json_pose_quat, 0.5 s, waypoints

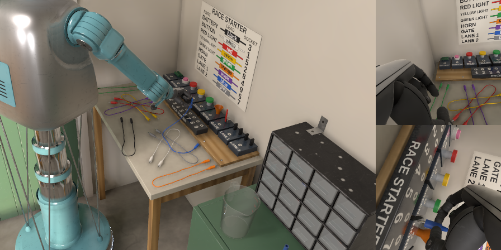R 553 -351 92, 25 -83 -50, 96 27 4, 0, tips 18 37 106, 21 58 108, 7 45 63. L 382 113 297, -4 -50 -86, -100 8 -1, 12, tips 17 -28 107, 17 -66 108, 6 -44 74. Base. Camera -757 -979 994, 73 36 -58, 50 -86 9
{"right": {"position": [0.553, -0.351, 0.092], "rotation": [0.409, 0.532, 0.684, -0.286], "gripper": 0.000, "thumb": [0.018, 0.037, 0.106], "index": [0.021, 0.058, 0.108], "middle": [0.007, 0.045, 0.063]}, "left": {"position": [0.382, 0.113, 0.297], "rotation": [0.190, 0.653, -0.711, 0.178], "gripper": 0.012, "thumb": [0.017, -0.028, 0.107], "index": [0.017, -0.066, 0.108], "middle": [0.006, -0.044, 0.074]}, "base": [0.000, 0.000, 0.000]}

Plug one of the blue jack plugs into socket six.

{"right": {"position": [0.552, -0.353, 0.077], "rotation": [0.408, 0.537, 0.684, -0.278], "thumb": [0.020, 0.048, 0.100], "index": [0.021, 0.046, 0.101], "middle": [0.007, 0.045, 0.062]}}
